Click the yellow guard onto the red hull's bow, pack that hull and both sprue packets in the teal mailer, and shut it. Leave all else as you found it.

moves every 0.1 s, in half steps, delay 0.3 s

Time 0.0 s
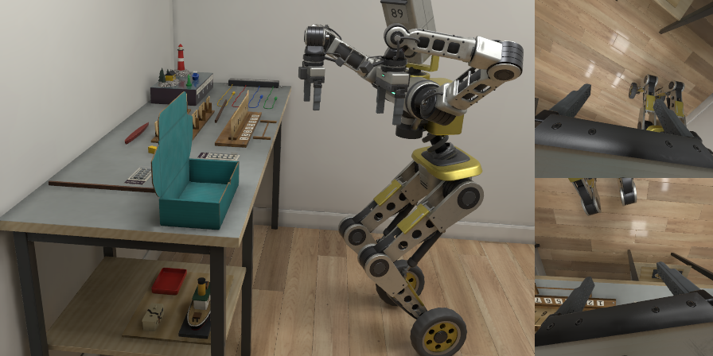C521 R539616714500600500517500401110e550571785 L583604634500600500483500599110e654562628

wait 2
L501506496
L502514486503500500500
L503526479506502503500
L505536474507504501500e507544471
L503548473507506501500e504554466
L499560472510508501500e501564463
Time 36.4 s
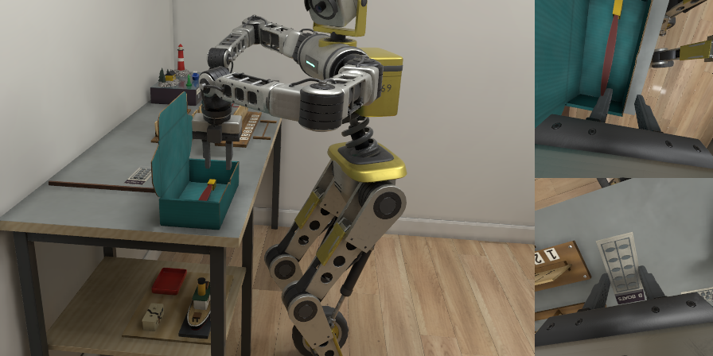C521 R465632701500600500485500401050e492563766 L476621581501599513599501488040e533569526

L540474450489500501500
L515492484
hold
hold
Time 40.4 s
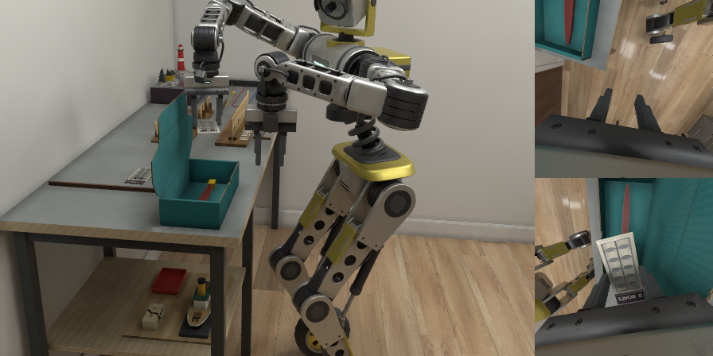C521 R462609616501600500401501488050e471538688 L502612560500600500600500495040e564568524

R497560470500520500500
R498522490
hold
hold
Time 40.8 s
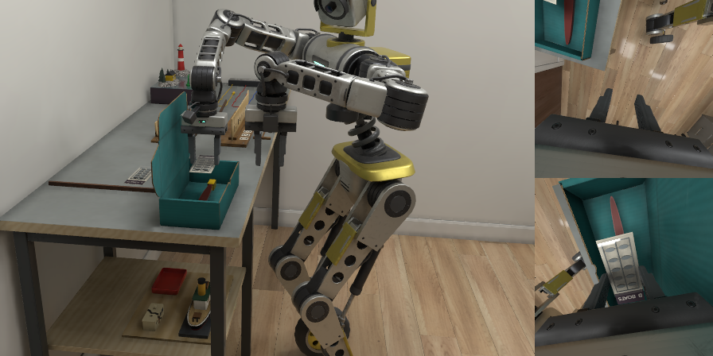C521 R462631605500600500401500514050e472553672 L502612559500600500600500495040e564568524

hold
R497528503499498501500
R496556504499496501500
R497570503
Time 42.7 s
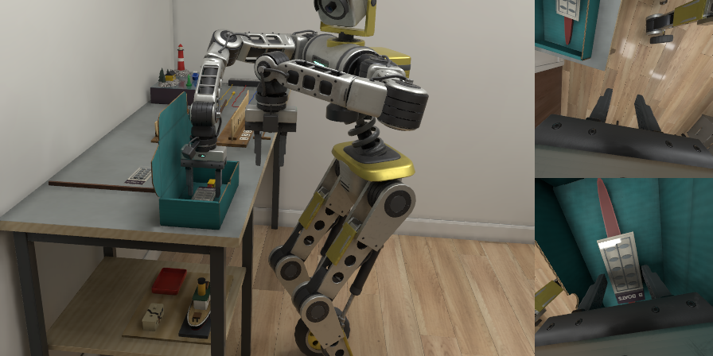C521 R461651606500600500401500512061e471564670 L502612560500600500600500495040e564568524

R500390500499500499500
R500386500497500500500
R500380500497502500500
R501380499496502499500
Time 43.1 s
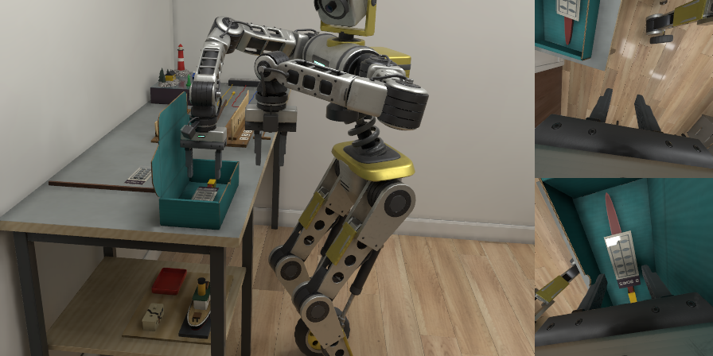C521 R461632605499600499401500512061e471551673 L502612560500600500600500495040e564568524

R499380499494500500503
R496384502496500502500
R493390505496500502500
R481408518496500499500
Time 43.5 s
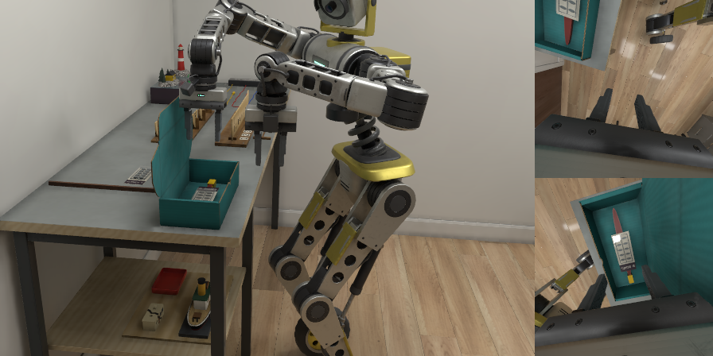C521 R461609605500600497401500513061e473542677 L502612560500600500600500495040e564568524

R465430536496502499500e504474534
R446458553494502500500
R431478567496500502500
R420492579494500500500
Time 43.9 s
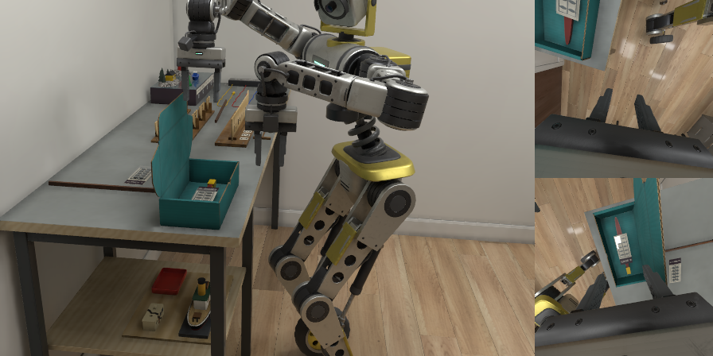C521 R459586607499600493401500513064e476533681 L502612559500600500600500495040e564568524

R416498583494502500500
R415500584496502502500
R415500584496500502500
R415502584496500502500
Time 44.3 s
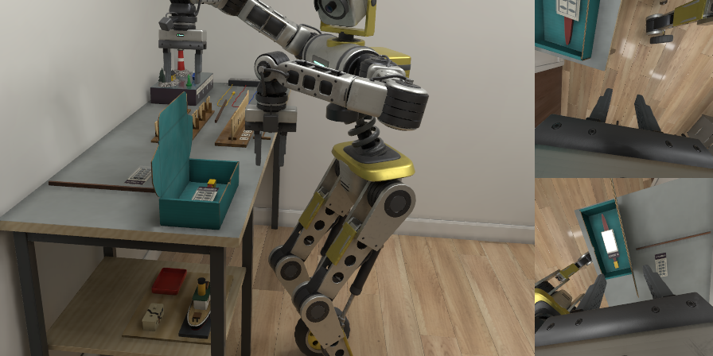C521 R442579623499599488401500514064e472533697 L502612559500600500600500495040e564568524

R416504583496502502500
R424514574496502502500e491518524
R436530564496500502503
R454554545496500502500
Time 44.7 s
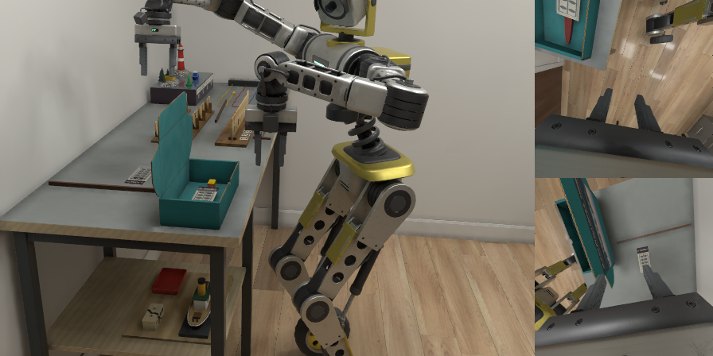C521 R424579642498599484401500514064e469538707 L502612560500600500600500495040e564568524

R469578528494502500500
R485598513494502500500
R494612503496500502500
R500620497496500502500
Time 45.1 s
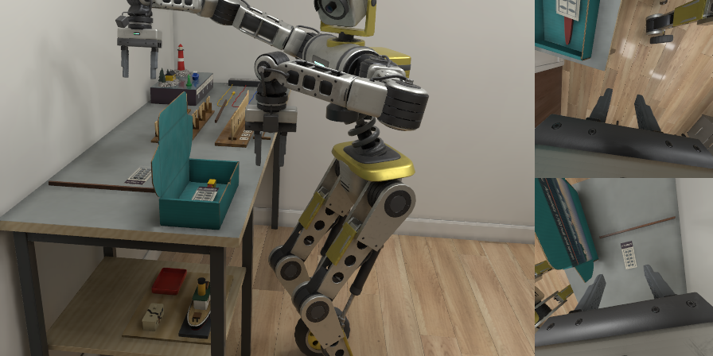C521 R412588654497598481401500515067e467544712 L502612560500600500600500495040e564568524

R500620497496502502500
R500620500494502500500e492548509
R500610500494500500500
R501568499
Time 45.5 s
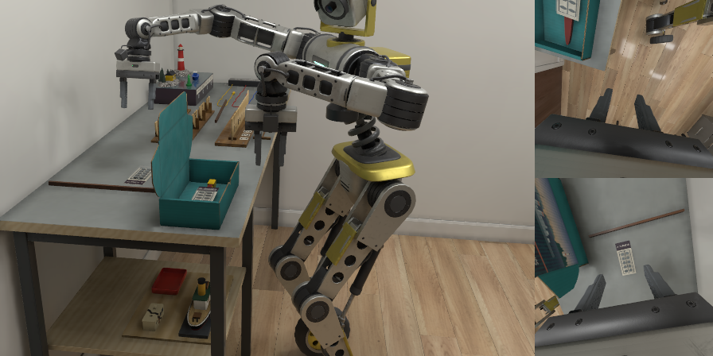C521 R410613655496597477401500516067e464556717 L502612560500600500600500495040e564568524

R500522500499500501500
R500500500
hold
hold
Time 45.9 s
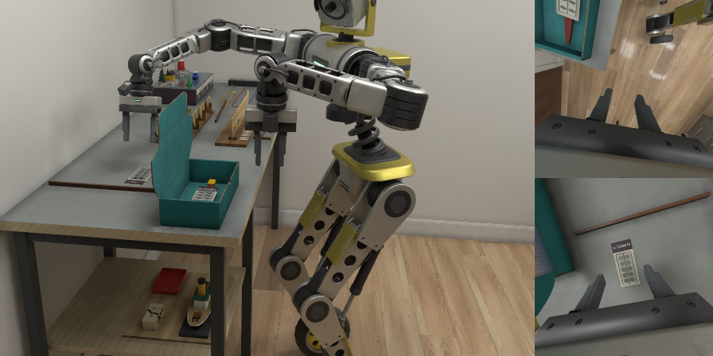C521 R410632655496597475401500516067e463562717 L502612560500600500600500495040e564568524

R500542497500500500497
R500584494
R501598496
R501582499500500500497
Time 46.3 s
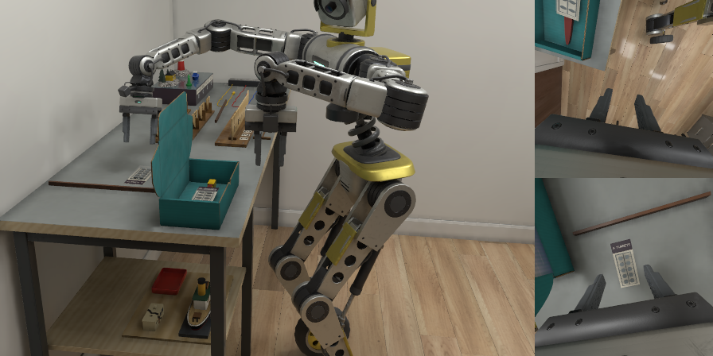C521 R410635654496597474401500516064e463564717 L502612560500600500600500495040e564568524

R503558500
R500534500500500500497
R499516499
R500508500500500500497
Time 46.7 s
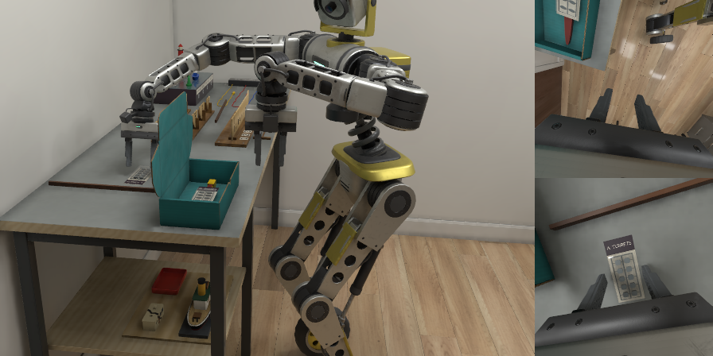C521 R411653654496597475401500516061e462574714 L502612560500600500600500495040e564568524

R500504500
R500502500500500500497
hold
R500500500500500500497
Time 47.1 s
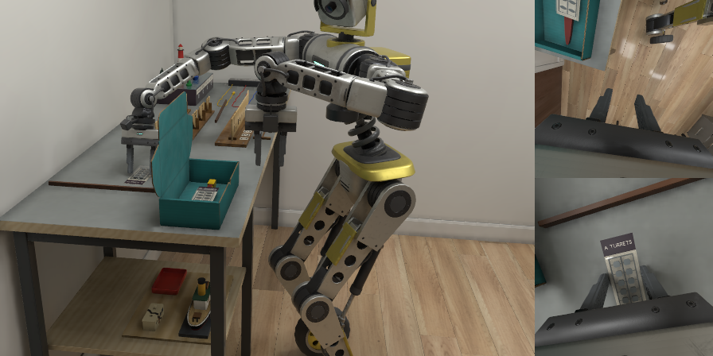C521 R410655654496597475401500516055e462576713 L502612560500600500600500495040e564568524

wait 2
R500468500
R500434500
R501404499
R506392497500500500500
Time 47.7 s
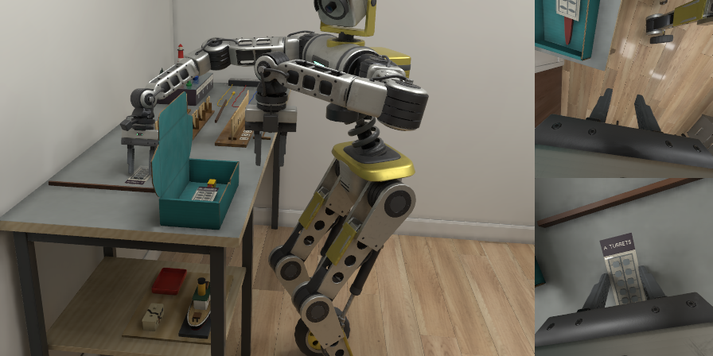C521 R410655654496597475401500516051e462576713 L502612560500600500600500495040e564568524

R513386485e508436512
R524388476e509432502
R534392469
R539396463
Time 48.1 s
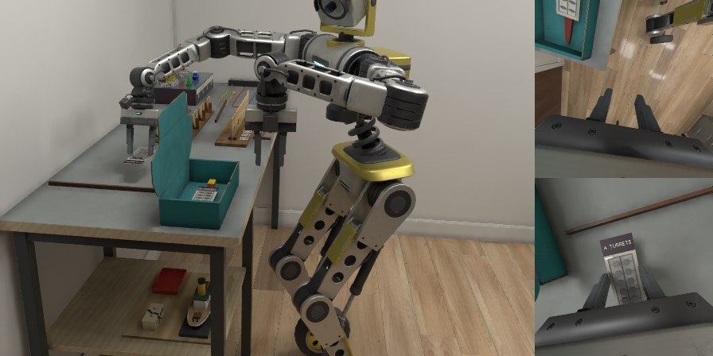C521 R411634653496597474401500516051e463562717 L502612560500600500600500495040e564568524

R541396461500498500500
R541396461
R541398461
R542402457
